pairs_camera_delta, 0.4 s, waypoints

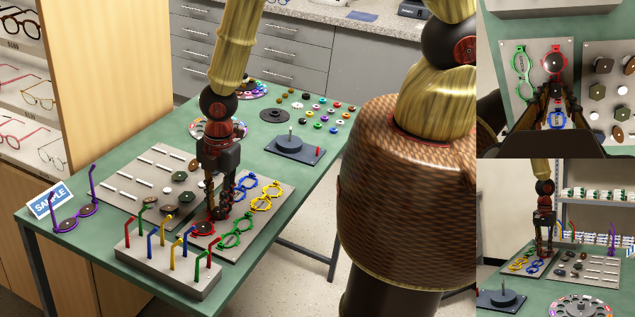R -49 112 1137, -3 83 55, -86 -30 41, 29. Base. Camera 754, 3 -83 -55

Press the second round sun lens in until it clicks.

position x=+0 y=+1 z=+1 rotation rx=+0.6 ry=-0.3 rz=+0.1 grip=-1 | base forward=+0 left=+0 turn_left=+0.0
